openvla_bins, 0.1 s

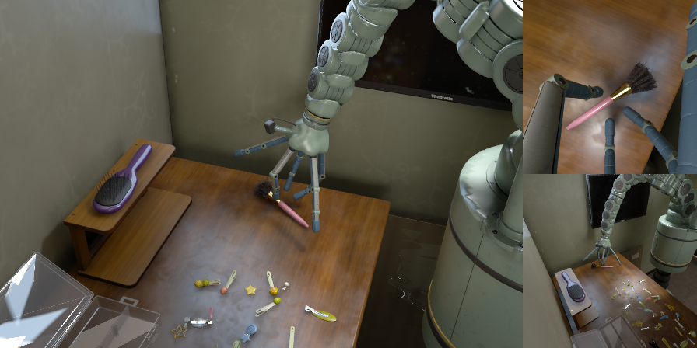R 54 43 1365, -30 78 55, 72 -19 66, 41, tips 0 -26 191, 137 -45 167, 16 21 192, -16 22 191, -138 -45 165. Camera 1644, 1 -80 -60

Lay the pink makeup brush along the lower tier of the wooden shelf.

128 132 130 128 128 128 47 128 129 128 128 128 128 128 128 128 129 127 128 128 128 128
